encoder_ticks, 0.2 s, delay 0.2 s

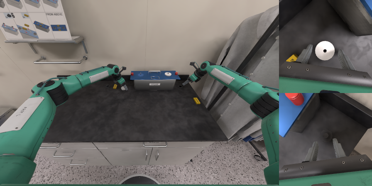R joints 82 45 -83 56 101 -65 -38, 810 -402 63, 35 33 -88, 70 -71 1, 41. L joints 85 23 -92 58 94 -64 -17, 808 141 20, 22 -26 -94, -77 -64 0, 72. Torso joints 588. Base. Head 0 41. Camera 141 -1 537, 75 0 -66, 0 -100 0
2985,2557,1108,2681,3196,1311,1612,41,3011,2313,996,2708,3113,1320,1854,72,588,0,0,2048,2049,2518

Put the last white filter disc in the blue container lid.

2991,2552,1082,2675,3213,1327,1609,41,3011,2313,996,2707,3113,1319,1854,72,587,0,0,2048,2050,2518
